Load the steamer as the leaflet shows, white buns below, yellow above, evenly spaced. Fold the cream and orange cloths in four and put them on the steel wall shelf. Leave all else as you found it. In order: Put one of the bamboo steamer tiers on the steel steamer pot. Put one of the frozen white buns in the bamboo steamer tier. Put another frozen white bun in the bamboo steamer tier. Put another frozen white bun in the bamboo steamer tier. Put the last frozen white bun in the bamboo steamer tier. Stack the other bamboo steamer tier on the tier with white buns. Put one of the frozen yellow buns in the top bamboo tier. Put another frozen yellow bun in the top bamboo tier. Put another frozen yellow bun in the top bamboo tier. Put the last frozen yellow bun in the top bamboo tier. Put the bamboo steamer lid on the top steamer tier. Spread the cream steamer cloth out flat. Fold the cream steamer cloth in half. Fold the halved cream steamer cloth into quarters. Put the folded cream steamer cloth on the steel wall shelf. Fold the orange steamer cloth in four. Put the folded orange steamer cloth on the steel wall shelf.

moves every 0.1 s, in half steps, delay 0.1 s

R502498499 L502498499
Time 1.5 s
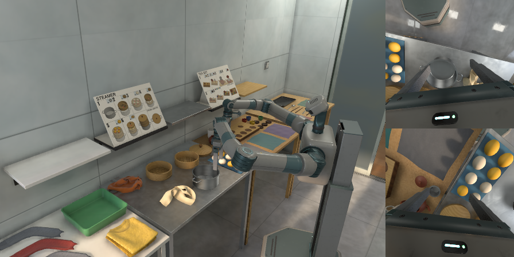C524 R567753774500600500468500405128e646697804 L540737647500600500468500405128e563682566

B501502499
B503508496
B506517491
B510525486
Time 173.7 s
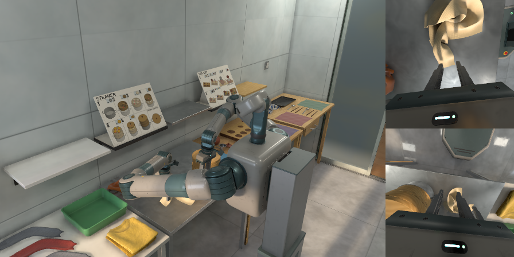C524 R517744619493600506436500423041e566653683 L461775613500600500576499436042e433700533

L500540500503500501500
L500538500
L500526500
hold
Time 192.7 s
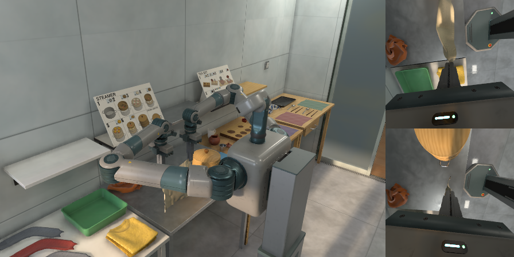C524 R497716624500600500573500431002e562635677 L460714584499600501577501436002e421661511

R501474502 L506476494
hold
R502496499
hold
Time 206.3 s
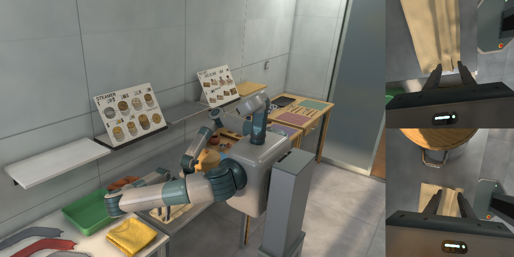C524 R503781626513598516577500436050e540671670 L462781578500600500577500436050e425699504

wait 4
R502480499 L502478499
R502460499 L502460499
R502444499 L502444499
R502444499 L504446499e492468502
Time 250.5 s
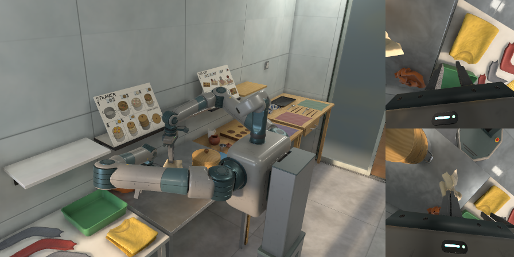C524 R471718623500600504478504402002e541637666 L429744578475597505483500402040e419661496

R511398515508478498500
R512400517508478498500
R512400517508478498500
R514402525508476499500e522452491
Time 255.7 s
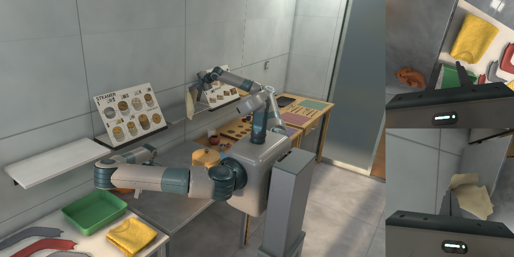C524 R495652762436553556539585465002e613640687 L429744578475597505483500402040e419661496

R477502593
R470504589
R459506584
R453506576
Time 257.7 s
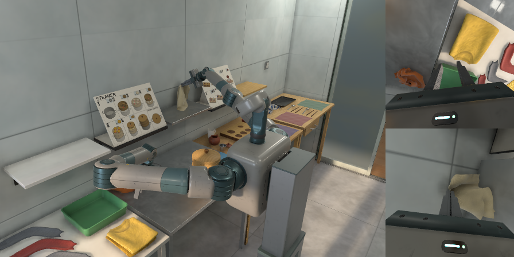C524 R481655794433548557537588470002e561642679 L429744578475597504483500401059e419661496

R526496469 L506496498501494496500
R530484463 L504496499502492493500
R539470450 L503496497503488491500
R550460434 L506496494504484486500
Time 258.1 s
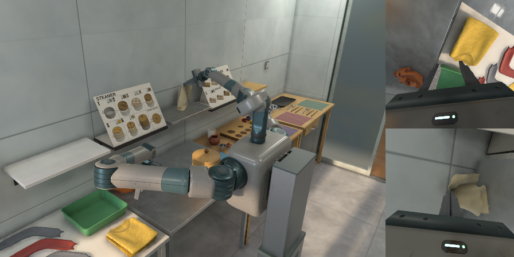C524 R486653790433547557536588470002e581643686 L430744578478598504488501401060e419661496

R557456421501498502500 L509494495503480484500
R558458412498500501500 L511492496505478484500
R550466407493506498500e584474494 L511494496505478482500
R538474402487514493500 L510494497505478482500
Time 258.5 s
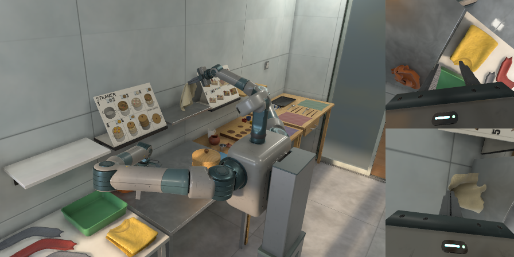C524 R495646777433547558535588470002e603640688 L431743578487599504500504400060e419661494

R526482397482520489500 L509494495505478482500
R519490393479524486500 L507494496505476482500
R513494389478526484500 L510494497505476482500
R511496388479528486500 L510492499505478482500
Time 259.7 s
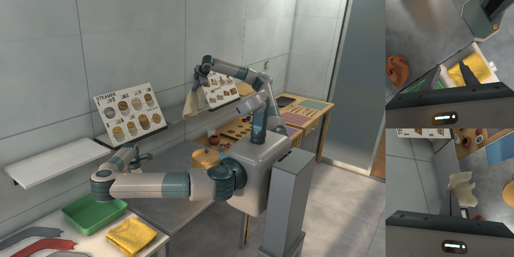C524 R502644720474578557528562427002e602618679 L436740578517598513542504409060e419666485

R492500396480532490500e430450465 L513494500505476482500
R487500406479532494500e430464470 L515494502505478482500
R480504418481532500500 L514494504507478483500
R476504426484534503500 L514494506510478484500
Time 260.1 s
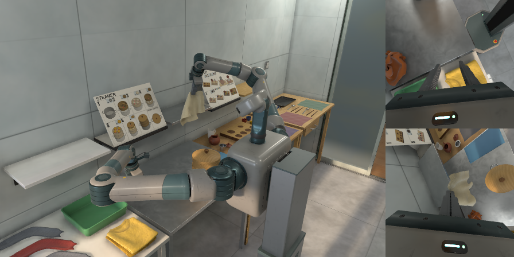C524 R500644703488586550516552416002e592609674 L438739578526595518554501416060e419668482

R474506431485534505500 L514494506513478488500
R472506431485534505500 L516494505515478489500
R468506432485534505500e435480468 L516492505515478489500
R470506438487532504500e441478466 L515492508515482489500
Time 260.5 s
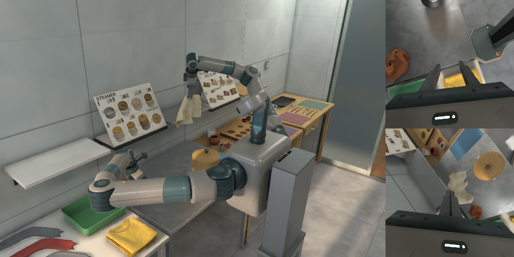C524 R495645691496590544497544410002e582606670 L441739580530591529565503424060e420670476

R480502458490520503500 L510494505510488493500
L507498502
hold
L504498501
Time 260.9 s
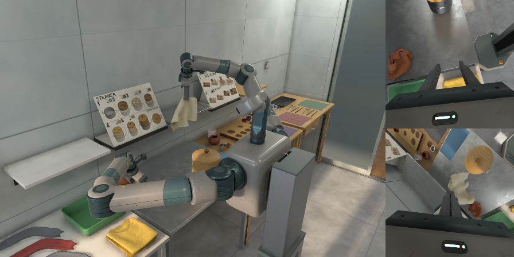C524 R491646684499592539486539409002e575603665 L442738580532588536571504429060e421672471

hold
hold
hold
L501498497
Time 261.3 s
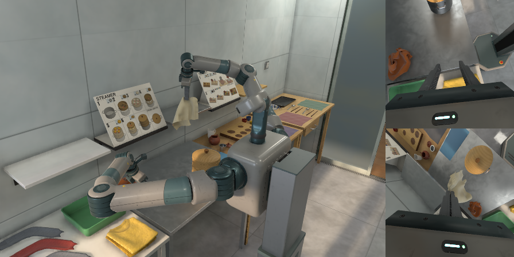C524 R491646684499592539486539409002e575603666 L442738580532588536571504429060e421672471

R502498499500502500500 L501498497
hold
hold
hold
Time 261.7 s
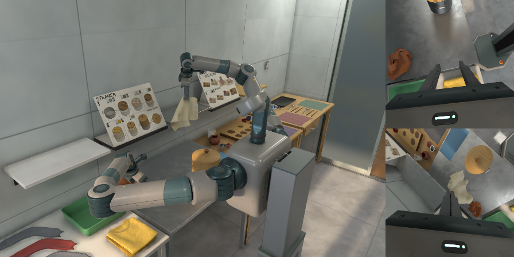C524 R491646684499592539485539409002e574603665 L442738580532588536571504429060e421672471

R493502477496512501500e477494486 L507498502505492496500
R479504454490522503500e461480468 L513496507510484493500
R467506437487532504500e447478460 L515494508515480489500
R463504430485534505500e442486462 L517494507517478488500
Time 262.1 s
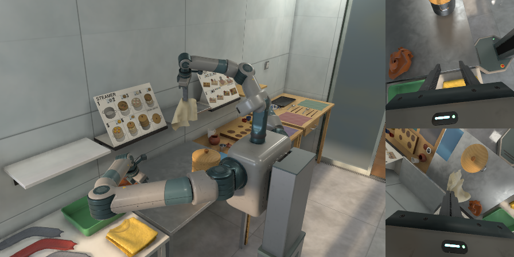C524 R489647680502593536477535409002e572602663 L443738581532586541575504433060e422673469

R463506430485534505500e442496468 L517494507517478488500
R466506431485534505500e442502470 L520494510515478489500
R466508433485534505500e445504471 L518494511515478489500
R466508433485534507500 L518494511515480489500
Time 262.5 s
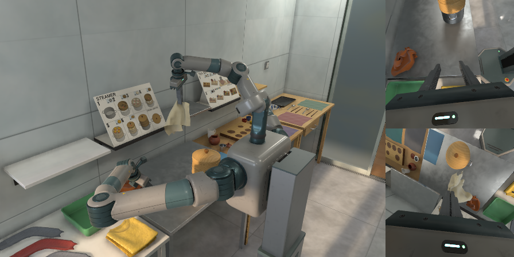C524 R481648667506596527458527413002e563600657 L445737582531579553583505444060e423675463

R466508433485534507500 L518496509517478488500
R466508433485534505500 L518494509517478488500
R467510437485536505500 L518494509517478488500
R469516441485536505500 L516494510517478488500e510510478
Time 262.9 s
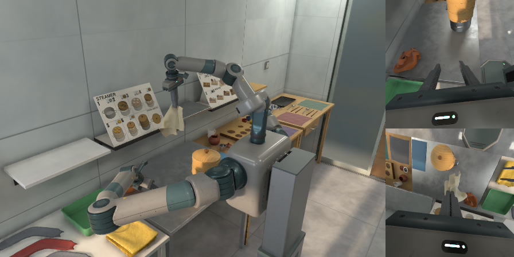C524 R475650656507598517440518422002e555600653 L448737584529571565590503456060e425677457

R470526446485534505500 L516496512515478489500e508510479
R474534452485534507500 L516496512515478489500e509514481
R476550457490536507500 L521496512518480492500e509518482
R475564462494536506500e479518500 L523496512521480493500
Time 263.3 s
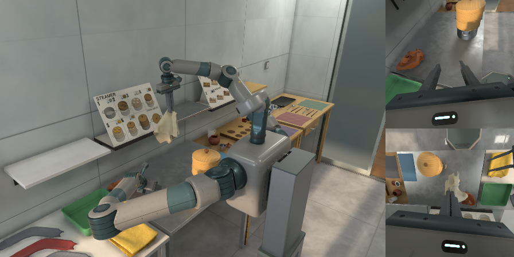C524 R469655646507600507424510436002e549603650 L450736586524562574595501469060e427679453

R478582469495536506500e478524505 L525496513522482497500
R481594479497538505500e481532514 L525498513522482497500
R484602484498538507500e485546526 L523498514522482497500
R486604488498538507500e483548526 L523498514522480497500
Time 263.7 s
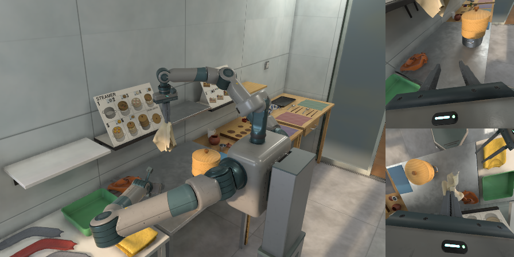C524 R464669641505600503411506455002e546606651 L454736588516552584598501480060e429684450

R488604487498536507500e484546522 L524496516522480497500
R488602487497536505500e482542516 L521496514522480497500
R488596487497534505500e481540514 L518496511522482497500
R488584489497530505500e482536510 L518496509520484498500
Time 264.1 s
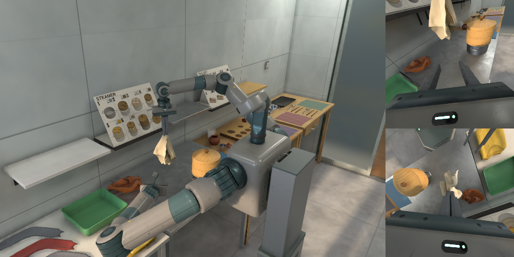C524 R462688639503600502403503476002e544613655 L457736591507540591600501492060e434699447

R491568492497524505500 L513498507516486497500e540578494
R496550495499518504500 L510498505512490498500e536566495
R499528496499512503500
hold
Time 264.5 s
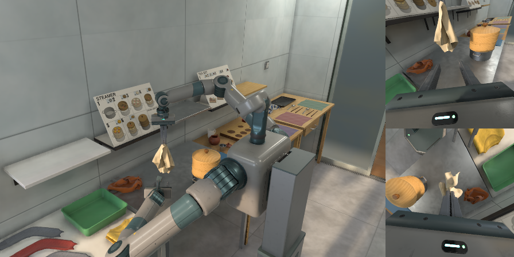C524 R459700638500600500401501490002e542618657 L459736592501532595600500499060e441712445

hold
L503498501500498500500
hold
hold
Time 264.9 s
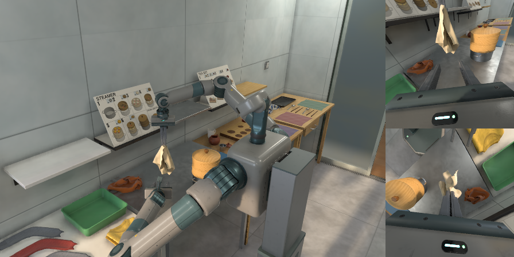C524 R459701637500600500400500491002e541619657 L459736592500531595600500500060e442714445

hold
hold
hold
R505498503 L504500501
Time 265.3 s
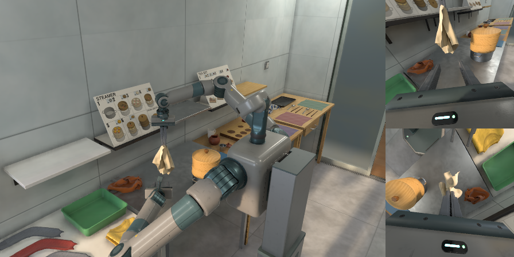C524 R459701637500600500400500491002e541619657 L459736592500531595600500500060e443715445

hold
hold
L503498501
hold
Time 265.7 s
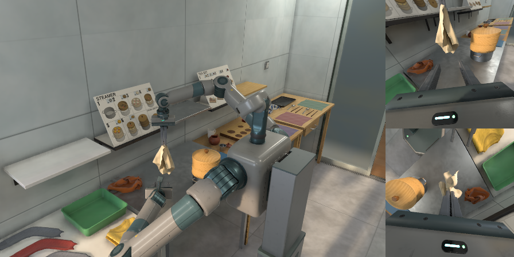C524 R459701638500600500400500491002e541619657 L459736592500531595600500500060e443715445

hold
hold
hold
hold
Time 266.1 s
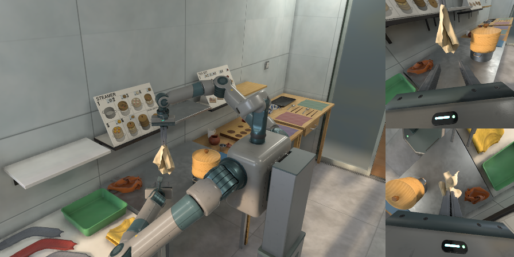C524 R459701638500600500400500491002e541619657 L459736592500531595600500500060e443715445

hold
hold
hold
L500492513503506501480
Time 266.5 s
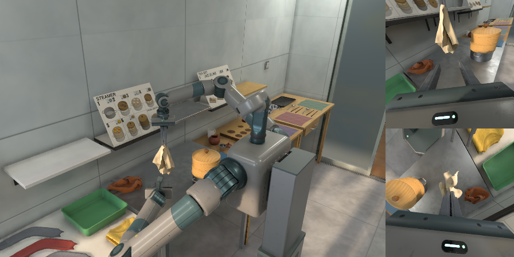C524 R459701638500600500400500491002e541619657 L459736592500531595600500500060e443715445

L493486525504512501500e483492520
L486478542508518499500e471480534
R503498501 L482472550510522499500
L483470552510522499500
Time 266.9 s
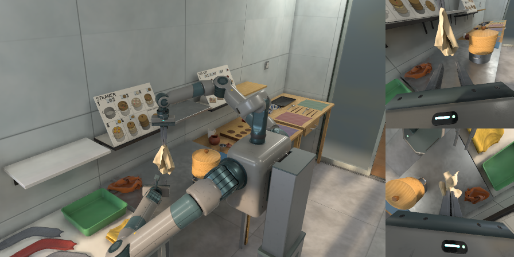C524 R459701638500600500400500491002e541619657 L458734597507528596600500493040e440714448

L483472545510522499500
L485476540508520499500
L485476538508518499500
L486478536508516498500
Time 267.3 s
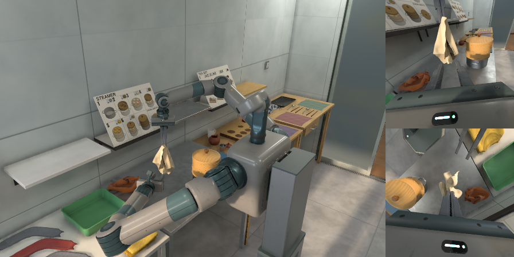C524 R459701638500600500400500491002e541619657 L454730605520522596598500480040e431702457

L486478534506514498500
L488482529504514501500
L493484523503512501500
hold
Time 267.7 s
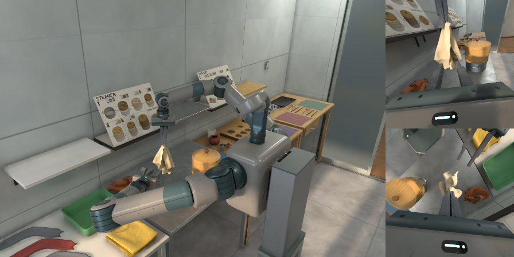C524 R459701638500600500400500491002e541619657 L451726611528518594596500471040e424686467

hold
hold
hold
hold
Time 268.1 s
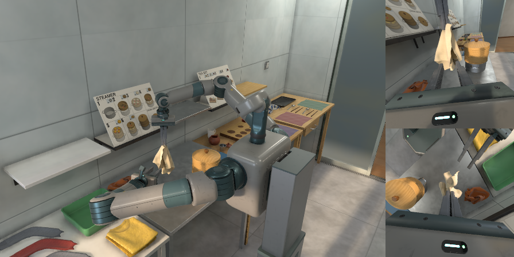C524 R459701638500600500400500491002e541619657 L451726612530518594595500469040e422681471

L505500509
L507502517
L512504525
L514504531
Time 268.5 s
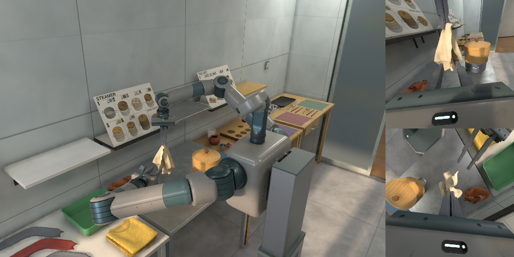C524 R459701638500600500400500491002e542619657 L451726614530518594595500469040e422681472

L515504535
L513504536
L515504533502500499500
L512504530
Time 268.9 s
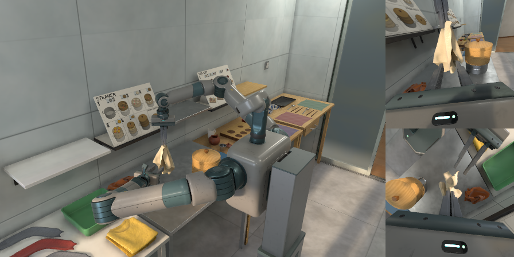C524 R459701638500600500400500491002e542619657 L454727620531517594595500469040e422686478

L512504524
L509502516
L507498510
L506498505
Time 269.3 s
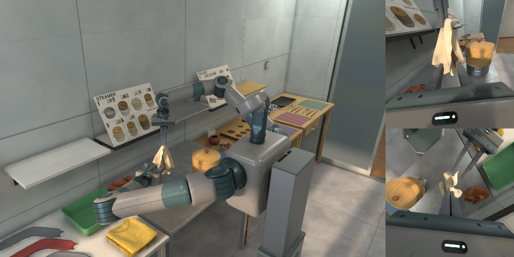C524 R459701638500600500400500491002e541619657 L455728623531517594595500469040e422688481

hold
hold
L504498499500500500460
hold
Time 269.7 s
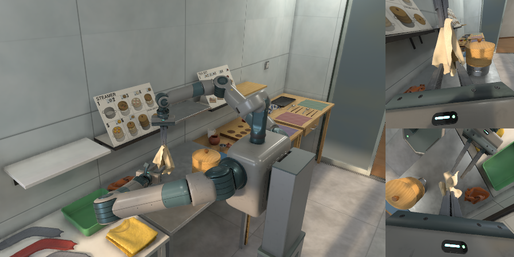C524 R459701638500600500400500491002e541619657 L455728624531517594595500469039e422689481

hold
hold
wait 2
R504498501500500500540
R504498501500500500540
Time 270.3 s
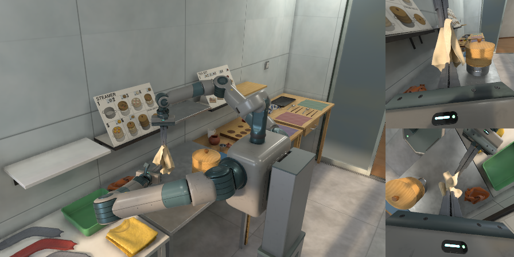C524 R459701638500600500400500491013e541619657 L455728624531517594595500469002e422689481

R504498501500500500537
hold
L503498501
R502498499
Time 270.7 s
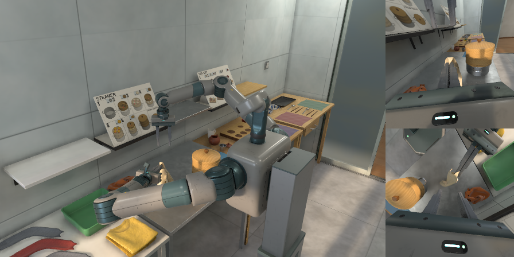C524 R460701638501600500400501491050e542619657 L455728624531517594595500469002e422689481

hold
hold
hold
hold
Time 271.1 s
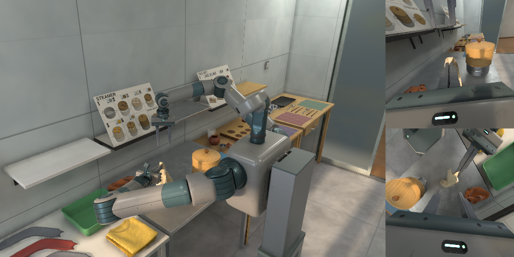C524 R459701638501600500400501491050e541619657 L455728624531517594595500469002e422689481

hold
hold
hold
hold
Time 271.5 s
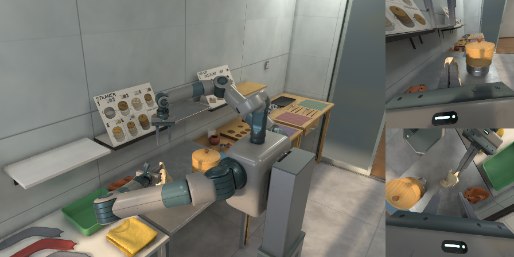C524 R459701638501600500400501491050e541619657 L455728624531517594595500469002e422689481

hold
hold
hold
hold
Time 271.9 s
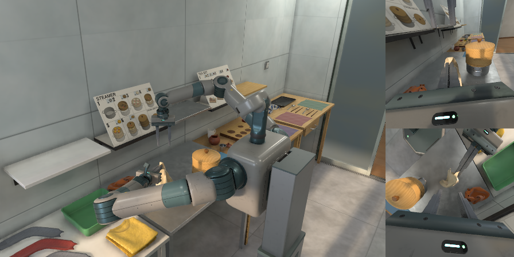C524 R459701638501600500400501491050e541619657 L455728624531517594595500469002e422689481

hold
hold
hold
hold
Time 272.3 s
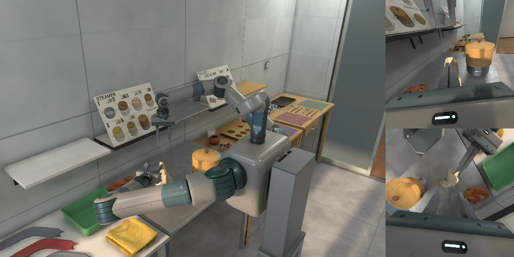C524 R459701638501600500400501491050e541619657 L455728624531517594595500469002e422689481

hold
R513484507503496501510 L498494501497496505500
R523468514507490502500 L492490502492494509500
R536446522509482503500 L486484502490492514500
R546434527511476503500 L480478502486490517500
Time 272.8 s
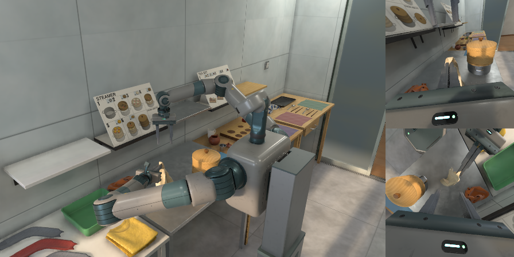C524 R461698639500600502401500488060e543617658 L454727624528520594596502471002e422689480

R551440528514472504500 L478476503485488519500
R548456525514470506500 L477474501483486520500
R540474519516470510500e549476516 L477474501483486520500
R530486514514470512500e544482513 L477472499483486520500
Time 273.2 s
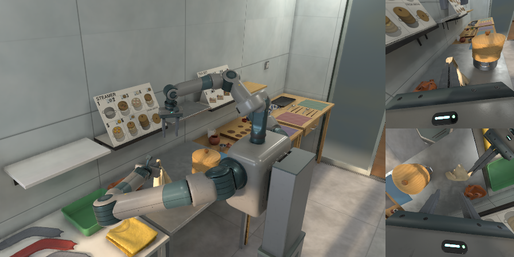C524 R469689644496599510404499471060e552611660 L449724624519531593597510477002e422689479

R523492512514468512500 L479470500481488521500
R520494510514468512500 L481468500481488519500
R522496510516468512500 L483464499481488519500
R524498509517468514500 L485464498480490517500
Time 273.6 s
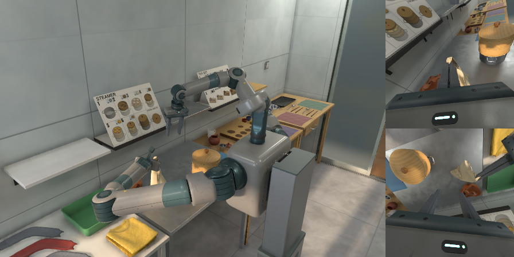C524 R473687646485597517412495453060e561608663 L445719624507543590597520483002e421685481

R523498507515468514500 L487462498478490517500
R523500507515468514500 L487460498476492516500
R523502507514468512500 L489458497475492514500
R525502507514468512500 L489456497475492514500
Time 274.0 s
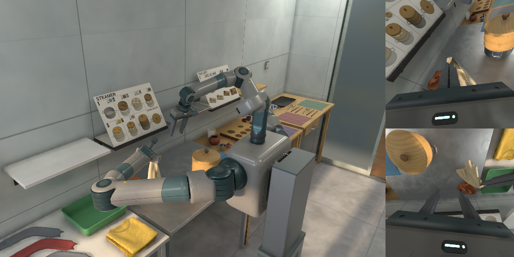C524 R476687647473594523423494436060e569608667 L442712624498554584595527485002e420676485

R523502505514468512500e544506520 L489456497475492514500
R522504504515468514500 L491454497475494512500
R521506502517468514500 L492452496475496512500
R521508500515468514500 L494450494474496510500
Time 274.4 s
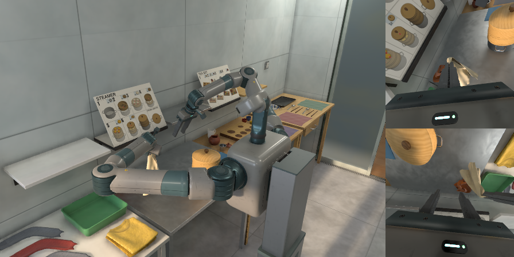C524 R480688648461589525438495422060e578609670 L440705624490566575593532485002e419664492

R518508498514470512500 L494448495472498511500
R516510499514470512500 L494448494471498509500
R514510498512470517500 L496446495471500507500
R513510496509470520500 L498446492472502505500e518428543
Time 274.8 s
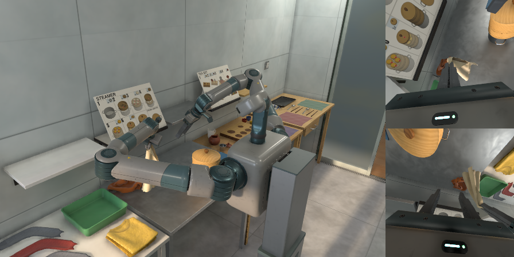C524 R483690648450583524454499411060e586612674 L438696623485576563592535480002e420651500

R512510492503472524500 L498444492472504505500
R512510490502472525500 L499444492471504503500
R508512487500472527500 L502444493471506503500
R507512487500472527500 L502444493473508500500
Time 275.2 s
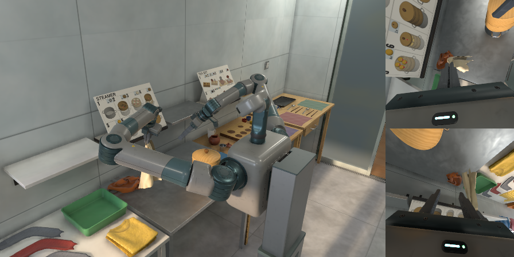C524 R484692647435574517471496405060e596621680 L438687622484586549590533472002e424639507

R506514486500472527500e559568527 L501444491473510500500
R508514485502472527500 L501444491475510500500
R507514483502472527500 L501446489474510498500
R507516481500474527500 L501446489474512498500
